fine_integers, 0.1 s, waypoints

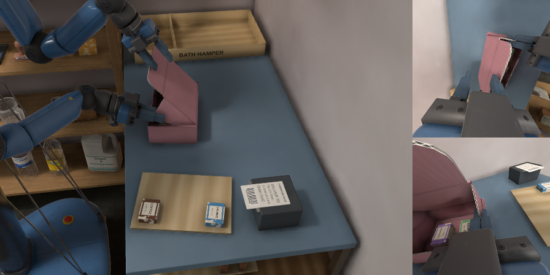R 501 -81 104, 92 -26 -29, -28 -96 -2, 6. L 528 4 243, 53 -13 -84, -81 21 -54, 45. Base. Camera 388 -1003 902, 19 69 -69, 97 -25 2
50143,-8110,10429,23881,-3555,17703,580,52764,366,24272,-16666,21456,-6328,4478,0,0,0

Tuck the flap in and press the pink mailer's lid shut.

50172,-8125,10468,23878,-3573,17701,0,50888,776,21878,-16719,21381,-6432,4481,13,73,5
